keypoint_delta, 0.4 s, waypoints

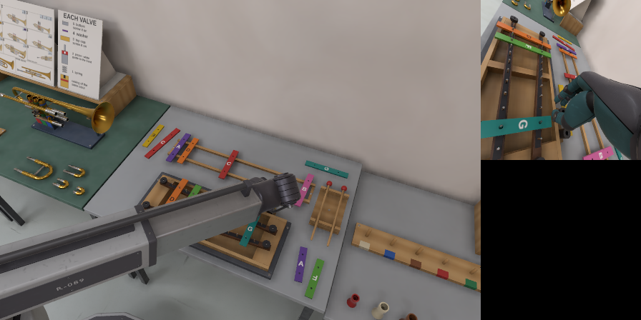R 40 905 579, -2 100 -2, -56 0 83, 15, tips 15 33 122, 23 62 123, 6 64 123, -9 31 78, -18 32 70. Base. Camera 1000, 0 76 65, 100 -1 0

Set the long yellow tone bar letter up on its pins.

R508508563468499495519499516t500499500i501501500m500499500r500500499l500500501 B500500500
